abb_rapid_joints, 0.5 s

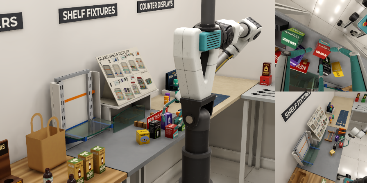R joints 11 92 -68 128 26 -32 -21, 361 -399 77, 34 11 -93, -5 99 10, 76, tips 0 -44 199, 38 22 199, -38 22 199. Torso joints 494. Base. Camera -739 1393 837, 57 -77 -27, -80 -59 -1
MoveAbsJ [11.3,91.8,-67.6,127.9,26.0,-32.4,-21.2], vmax, fine, tool0;
g_MoveTo 76.0;
Set_thumb [0.0,-44.4,199.4];
Set_index [38.4,22.2,199.3];
Set_middle [-38.5,22.1,199.0];
Set_torso [493.6];
Set_base [0.0,0.0,0.0];

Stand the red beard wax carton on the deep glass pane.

MoveAbsJ [10.1,88.0,-68.4,124.0,22.6,-31.8,-19.5], vmax, fine, tool0;
g_MoveTo 76.1;
Set_thumb [0.0,-44.6,199.4];
Set_index [37.9,22.1,199.3];
Set_middle [-38.8,22.3,199.1];
